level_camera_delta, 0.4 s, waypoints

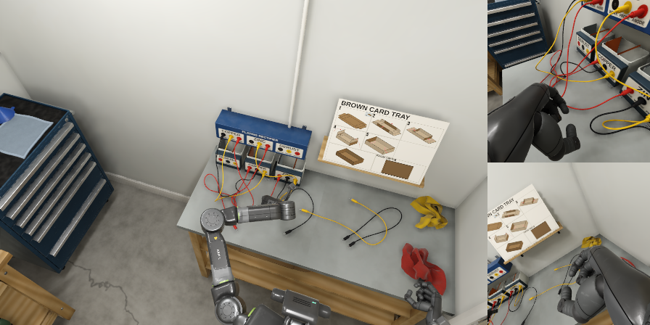R 551 1232 377, -54 42 73, 81 1 59, 9, tips 17 29 106, 18 64 108, 6 43 74, -10 40 66, -22 39 59. L 131 1463 838, 29 88 39, 89 -10 -44, 10, tips 18 -29 107, 18 -65 108, 7 -43 74, -10 -40 66, -22 -39 59. Base. Camera 1602, -1 81 59, 100 1 0

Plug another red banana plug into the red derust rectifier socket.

R500500500501500499500t500500500i500500500m500500500r500500500l500500500 L450510460502551501501t500500500i500500500m500500500r500500500l501500500 B499500500
